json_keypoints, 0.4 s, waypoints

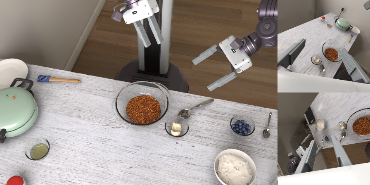R 617 160 1246, 40 50 -77, -16 -79 -60, 42. L 622 327 1155, 46 -73 -50, -84 -54 1, 104. Camera 1274 301 1923, -56 -17 -81, -25 97 -3
{"right": {"points": [569.0, 99.6, 1338.1, 621.8, 184.4, 1264.6, 612.1, 135.4, 1227.5]}, "left": {"points": [567.0, 414.6, 1215.2, 570.0, 293.2, 1156.0, 674.6, 359.8, 1154.7]}}

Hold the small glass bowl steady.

{"right": {"points": [569.2, 100.5, 1338.0, 622.1, 185.5, 1264.9, 613.2, 136.4, 1227.8]}, "left": {"points": [567.1, 414.3, 1215.1, 570.7, 292.5, 1156.8, 675.2, 359.3, 1155.6]}}
